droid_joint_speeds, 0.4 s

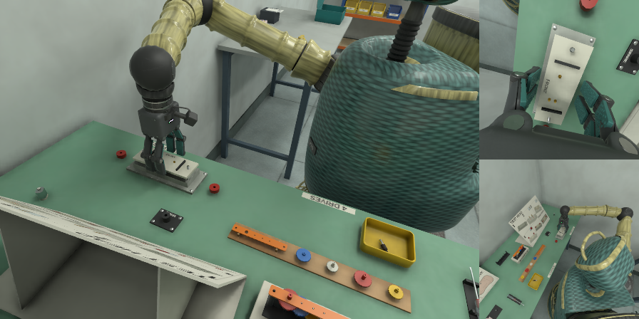R joints 111 23 84 109 108 86 -66, 617 81 873, 0 0 -100, 50 87 1, 73. Torso joints 406. Camera 514 632 1329, -11 -76 -64, -99 10 6

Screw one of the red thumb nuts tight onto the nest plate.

[0.03, 0.00, 0.02, -0.01, 0.04, 0.03, -0.01, 0.35, 0.000]
